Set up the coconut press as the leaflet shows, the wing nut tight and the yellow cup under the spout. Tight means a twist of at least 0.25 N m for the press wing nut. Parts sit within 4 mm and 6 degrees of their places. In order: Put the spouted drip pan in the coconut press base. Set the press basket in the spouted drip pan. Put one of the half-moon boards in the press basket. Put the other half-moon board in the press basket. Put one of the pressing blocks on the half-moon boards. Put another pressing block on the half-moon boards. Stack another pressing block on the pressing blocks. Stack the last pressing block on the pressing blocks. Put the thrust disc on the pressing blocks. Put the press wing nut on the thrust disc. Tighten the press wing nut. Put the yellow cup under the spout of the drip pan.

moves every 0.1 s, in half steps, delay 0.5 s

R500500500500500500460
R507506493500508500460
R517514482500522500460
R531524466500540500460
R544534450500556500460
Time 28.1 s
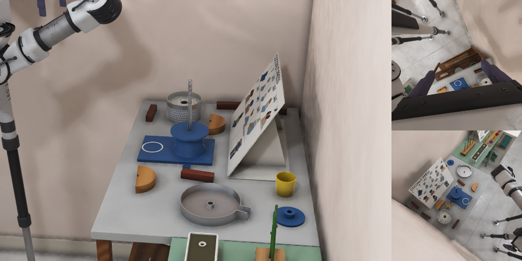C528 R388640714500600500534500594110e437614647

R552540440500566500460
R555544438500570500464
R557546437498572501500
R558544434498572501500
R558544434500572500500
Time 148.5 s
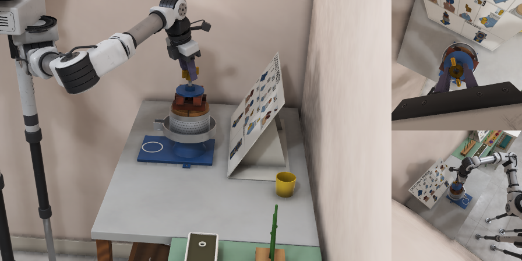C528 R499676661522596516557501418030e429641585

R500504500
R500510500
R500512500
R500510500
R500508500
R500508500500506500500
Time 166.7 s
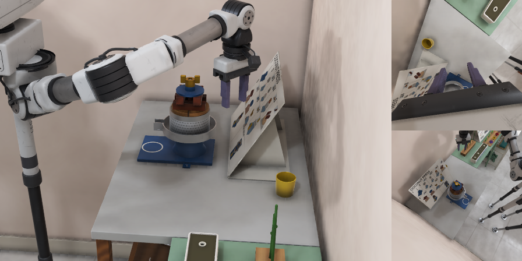C528 R527662587500600500424500435050e458621532

R520526509500470500500
R532542513500454500500
R540552515499440498500
R545558518499432498500
R546560520499428498500
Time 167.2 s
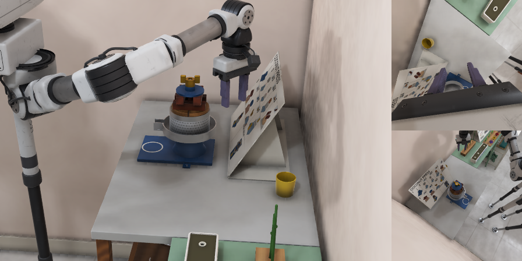C528 R528664587500600500429500429051e459622532

R548562519499426498500
R548562519499428498500
R548562519499428498500
R548562519499428498500
R548562519499426498500
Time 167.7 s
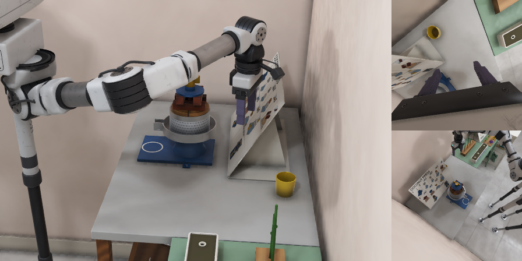C528 R539677591500600500475500403078e468632537

R548562519499426498500
R548560519499428498500
R548560519499428498500
R548560519499426498500
R548560519499428498500
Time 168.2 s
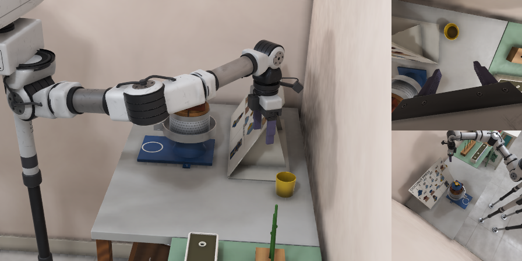C528 R553696597500600500549500413078e477643547

R548558519499430498500
R545554518501436497500
R535542513501450497500
R523528509499466498500
R512512504499482498500
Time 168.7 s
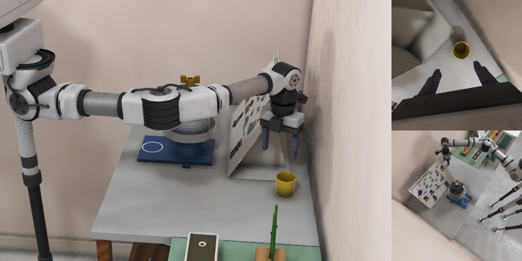C528 R564712602499600500591501458078e485653561

hold
hold
hold
hold
hold
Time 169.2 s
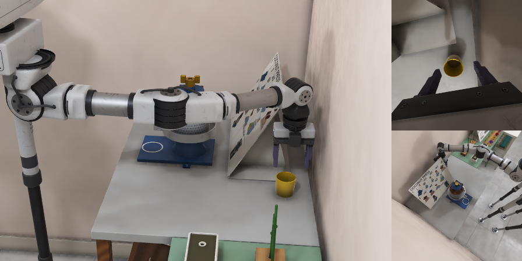C528 R572722606500600500600500497078e488659573

hold
R486504490
R475510480
R478524481
R488536489
R495542496
R500542500
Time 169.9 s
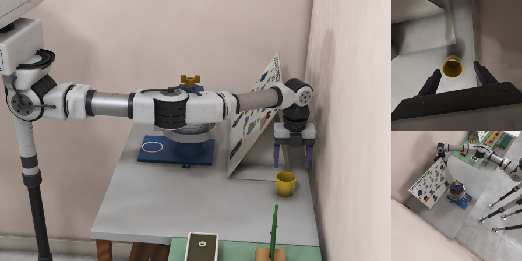C528 R571722605500600500600500498078e487659571

R500540500
R500534500
R500520500
hold
hold
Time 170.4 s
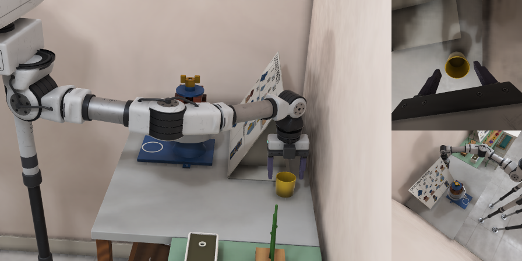C528 R568731602500600500600500497078e486663565

hold
R502500499500500500460
R502500499500500500460
R500500500500500500460
hold
R500500500500500500460
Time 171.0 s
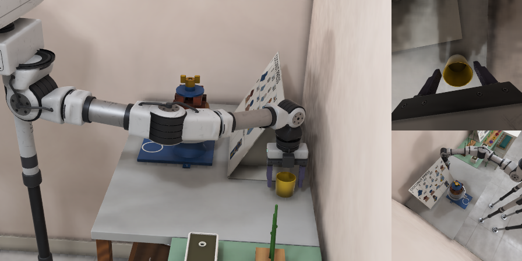C528 R568736602500600500600500497078e486665565

R500500500500500500490
R500500500500500500490
R500500500500500500490
hold
hold
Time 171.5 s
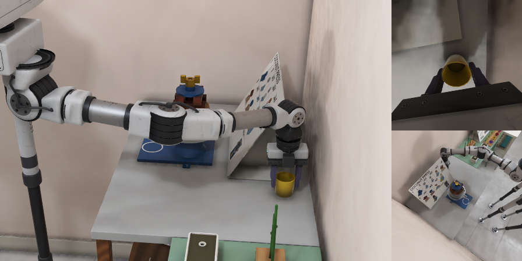C528 R568736602500600500600500497057e486665566

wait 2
R500480500
R497460495
R484444475
R470440453
R461442432
R456446424
R449448424499498503500
R441448431499494503500
R428448451499488503500
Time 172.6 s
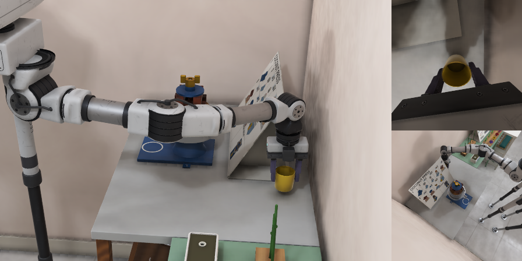C528 R566727598501600500600499497057e483660557

R416448476499482503500
R411456510499476503500e455484448
R410464537501472502500e463486462
R413472556501470502500e476484477
R416476566499468503500e490488492
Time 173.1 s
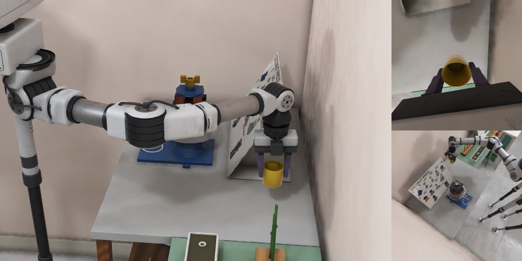C528 R550710579501600500600499502057e471651534

R418480569499468503500
R418478569501468502500
R418478569501468502500
R418478569501468502500
R417478570499470503500
